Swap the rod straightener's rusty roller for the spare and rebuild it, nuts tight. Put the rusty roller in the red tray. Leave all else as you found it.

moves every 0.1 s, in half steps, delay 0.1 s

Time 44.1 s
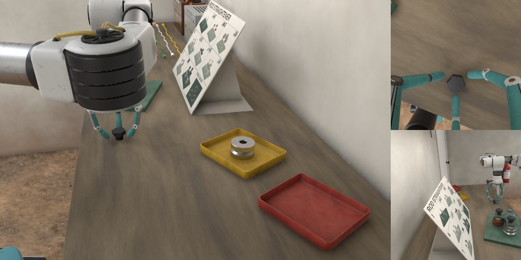C527 R450609463500600500512500401050t500469699i527516700m473516700e467539377

R497468499502546499500
R496464500500570500500
R498460517500590500500
R498458544500598500500e513480543
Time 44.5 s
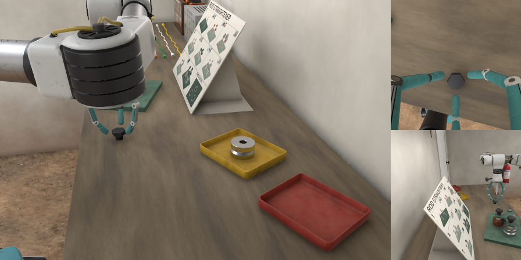C527 R450605463500600501485501401050t500469699i527516700m473516700e467537377

R499456577500602500500i499499500m501499500e521472579
R500452608500602500500t500509498i486492496m513492496e525468609
R499450629500604500500t500501501i498499500m502499500e521464629
R500446640500602500500t500506499i492495498m508495498e514462637
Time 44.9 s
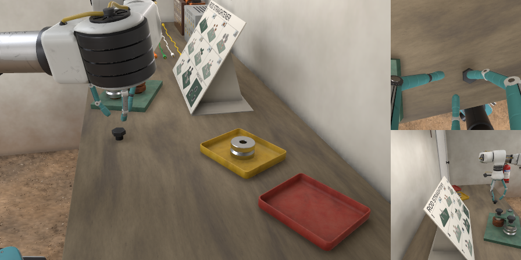C527 R451597476500600500432500426037t500473698i520511698m479512698e471531394

R500446640500604500500t500498501i505503502m495503502e505460632
R500446640502602499500
R500448640502604499500i505503501
R500448640502602499500
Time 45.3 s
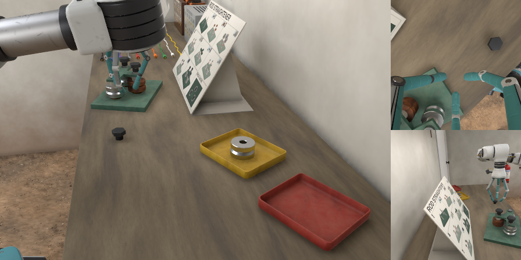C527 R452589500500600500403500477042t500472699i523513699m476513699e471524417

R500452640502602499500
R501460641502602499500
R500470631501594497500
R499480611501578497500
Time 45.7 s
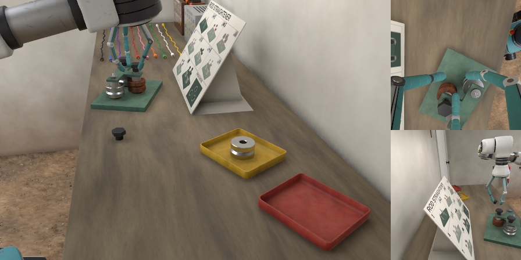C527 R452582520500600499404500529043t500472699i524514699m476514700e467520434

R498488575502554499500
R498492539502530499500
hold
hold
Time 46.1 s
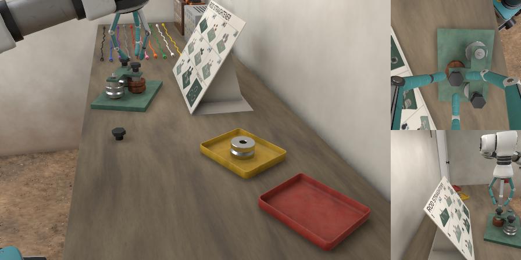C527 R452580536500600499421500562043t500472699i524514699m476514700e462518448

hold
R497508499502498499500
R497518499
R497532499
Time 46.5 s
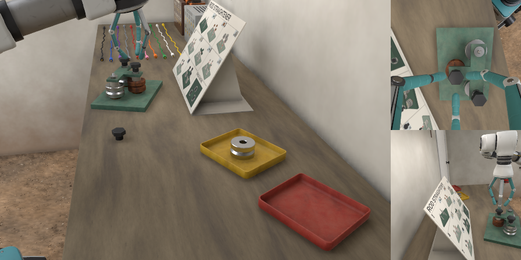C527 R453580536500600500422500562043t500472699i524514699m476514700e462518448

R498538501500498500500
R498534501
R498524501t500502500i498499500m503499500
Rt500508500i496498500m504498500
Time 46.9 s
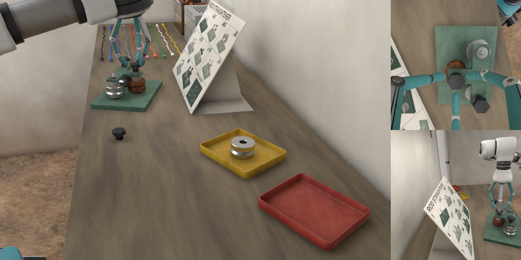C527 R453586536500600500421500562043t500472699i524514699m476514700e463521448

R496504500500498500500t500504500m504498500
R496500500500496500500t500504500i496498500m504497500
R496500500500488500500t500503500i496498500m504497500
R497498499500450500500i496498500m504498500
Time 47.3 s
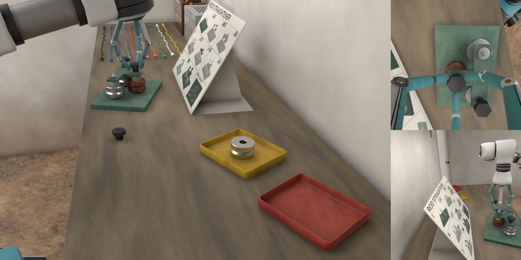C527 R453587536500600500421500561033t500477699i521512699m480512699e463522448

R498498501500408500500t500504499i495497498m506497498
R498498501499374498500t500513496i483489494m519490493
R496498502499360498500t500522492i473483488m530484487
R496496500499356498500t500520493i474484489m527486489
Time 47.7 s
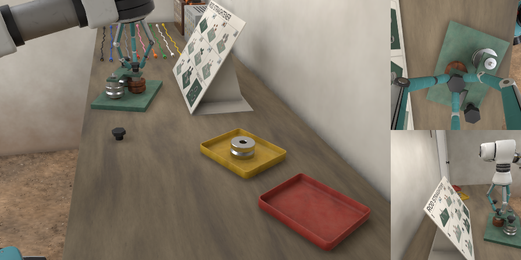C527 R453587536500600500403500524027t500481699i517511699m482509699e463523448

R496496500500354500500t500518494i476485490m525487490
R497496499500354500500t500517494i477485490e502506499
R497496499500354500500i478486491m524488490
R497496499499356498500t500516494
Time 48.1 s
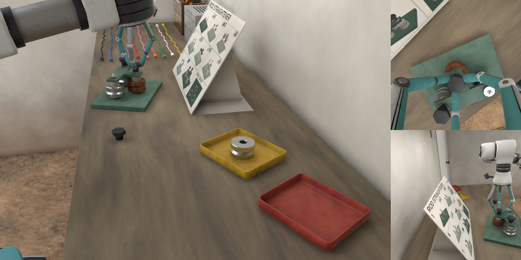C527 R453587536500600500424500435025t500482698i517510699m483509699e464524448

R497496499499356498500i479486491
R497496499500356500500t500518494i477485490m526488490
R497496499500354500500m526487489
R497496499500354500500t500519494i475484489m528487489
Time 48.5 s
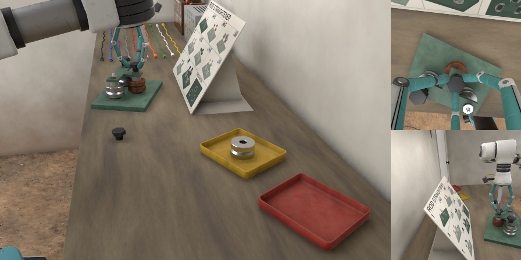C527 R453587536500600500486500401025t500481698i517510699m483509699e464525448

R497496499500356500500
R497496499500356500500t500522492i471482487m531485486
R498496501500356500500t500521493i473484488m528486488
R498496501500354500500t500519494i475485489m526487489
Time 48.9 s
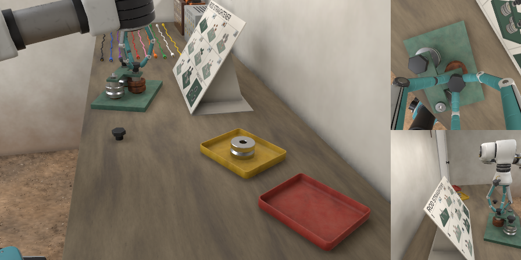C527 R452587536500600500564500423025t500481698i517510699m484509699e464527448

R498496501499354498500t500520493i474484488m528486488
R498496501500354500500t500523492i471482486m532484486
R498496501500356500500t500526490i467480484m535483483
R498496501500356500500t500528489i465479482m537481481
